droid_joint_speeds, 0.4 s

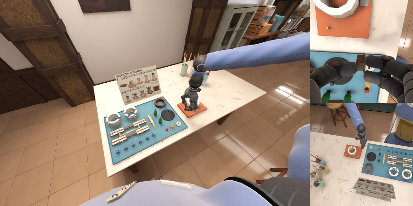R joints 109 47 -124 118 -67 3 -47, 658 -289 157, -1 0 -100, -91 -41 1, 11, tips 0 -18 159, 15 15 160, -15 15 160. Torso joints 727. Base. Head -3 47. Camera 136 -11 782, 68 -3 -73, -5 -100 0

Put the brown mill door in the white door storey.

[0.03, 0.15, -0.09, -0.37, 0.00, 0.11, -0.51, 1.00, 0.000, 0.003, -0.002, 0.000, -0.002, 0.000, 0.000, -0.002, 0.000, 0.000, 0.000, 0.000, 0.000, 0.00, 0.00]
